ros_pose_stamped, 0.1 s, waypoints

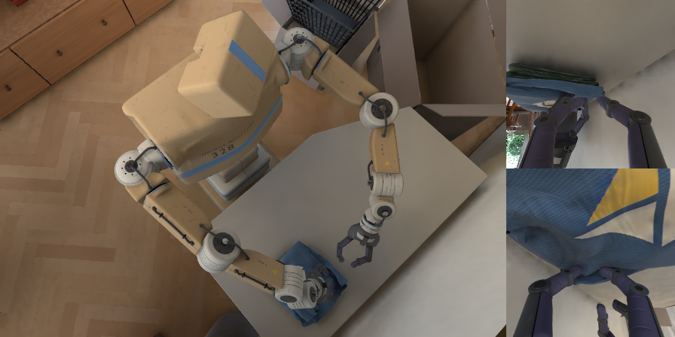R 602 -54 784, 21 45 -87, -91 42 0, 26, tips 0 -22 146, 0 21 147. L 598 32 819, 31 -64 -71, 90 44 0, 22, tips 0 19 146, 0 -19 147. Base. Camera 419 -196 1941, -22 17 -96, 65 76 -2
right_pose: {position: {x: 0.6019, y: -0.0541, z: 0.7844}, orientation: {x: -0.518, y: 0.815, z: 0.137, w: 0.219}}
right_gripper: {position: 0.0261}
right_thumb: {thumb_x: 0.0000, thumb_y: -0.0217, thumb_z: 0.1462}
right_index: {index_x: 0.0000, index_y: 0.0210, index_z: 0.1466}
left_pose: {position: {x: 0.5975, y: 0.0322, z: 0.8189}, orientation: {x: 0.488, y: 0.784, z: -0.204, w: 0.325}}
left_gripper: {position: 0.0219}
left_thumb: {thumb_x: 0.0000, thumb_y: 0.0194, thumb_z: 0.1460}
left_index: {index_x: 0.0000, index_y: -0.0191, index_z: 0.1468}
base: {forward: 0.0000, left: 0.0000, turn_left: 0.000}

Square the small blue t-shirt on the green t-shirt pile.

right_pose: {position: {x: 0.6017, y: -0.0540, z: 0.7838}, orientation: {x: -0.519, y: 0.816, z: 0.136, w: 0.216}}
right_gripper: {position: 0.0003}
right_thumb: {thumb_x: 0.0000, thumb_y: -0.0077, thumb_z: 0.1414}
right_index: {index_x: 0.0000, index_y: 0.0021, index_z: 0.1397}
left_pose: {position: {x: 0.5976, y: 0.0321, z: 0.8189}, orientation: {x: 0.486, y: 0.787, z: -0.201, w: 0.323}}
left_gripper: {position: 0.0216}
left_thumb: {thumb_x: 0.0000, thumb_y: 0.0186, thumb_z: 0.1451}
left_index: {index_x: 0.0000, index_y: -0.0194, index_z: 0.1469}
base: {forward: 0.0000, left: -0.0005, turn_left: 0.000}
